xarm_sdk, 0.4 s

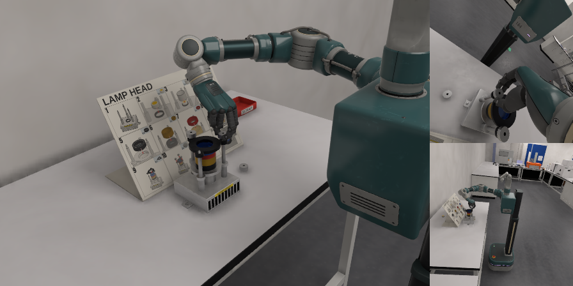R 462 11 180, -1 2 -100, -100 5 1, 17, tips 14 30 124, 24 62 126, 6 61 125, -10 41 57, -22 41 52. Base. Camera -158 661 643, 62 -62 -48, -72 -69 -4
arm.set_servo_cartesian([462.3, 10.9, 180.5, 179.7, 1.0, -92.7])
arm.set_gripper_position(151)
arm.move_thumb(13.6, 29.7, 123.8)
arm.move_index(23.7, 62.5, 125.6)
arm.move_middle(5.7, 61.2, 125.2)
arm.move_ring(-10.2, 41.4, 56.5)
arm.move_little(-21.6, 40.9, 51.6)
base.move(0.0, 0.0, 0.0)

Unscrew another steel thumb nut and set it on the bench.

arm.set_servo_cartesian([463.7, 9.5, 182.1, 179.9, 0.7, -92.2])
arm.set_gripper_position(18)
arm.move_thumb(17.7, 51.4, 116.0)
arm.move_index(21.6, 49.3, 120.5)
arm.move_middle(5.7, 49.0, 119.1)
arm.move_ring(-10.2, 43.4, 55.5)
arm.move_little(-21.6, 41.9, 50.6)
